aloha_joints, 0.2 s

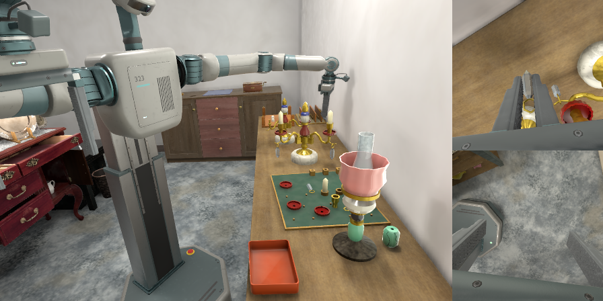R joints 106 76 -76 111 -74 116 -140, 453 -478 442, 0 0 -100, 0 -100 0, 128. L joints 81 79 -87 54 90 -88 -15, 461 823 193, -7 1 -100, 16 -99 -2, 15. Torso joints 788. Base. Camera 928 -608 594, -59 72 -37, 79 60 -9
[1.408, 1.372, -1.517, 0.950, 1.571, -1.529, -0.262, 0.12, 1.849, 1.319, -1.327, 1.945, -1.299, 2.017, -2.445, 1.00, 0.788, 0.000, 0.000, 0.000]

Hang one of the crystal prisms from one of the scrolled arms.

[1.319, 1.374, -1.573, 0.837, 1.643, -1.469, -0.397, 0.00, 1.844, 1.321, -1.330, 1.947, -1.303, 2.011, -2.446, 1.00, 0.791, 0.000, 0.000, 0.000]
